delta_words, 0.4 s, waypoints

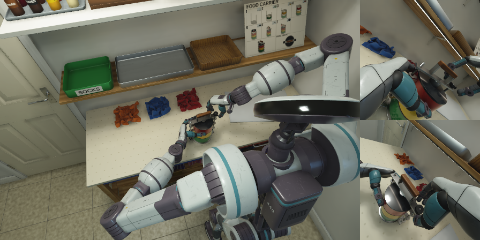R 195 1016 775, 1 100 0, -75 0 66, 42, tips 21 27 153, 34 90 154, 9 89 154. L 90 1099 728, 86 26 45, 46 0 -89, 111, tips 21 4 154, 29 -128 154, 6 -126 155. Base. Camera 2036, -2 81 58, 100 2 0

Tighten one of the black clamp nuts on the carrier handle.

R right 0 tipaway 0 close 8t500504500i500496500m500495500 L right 1 tipaway 0 close 15t500488502i501507502m499505501 B500500500
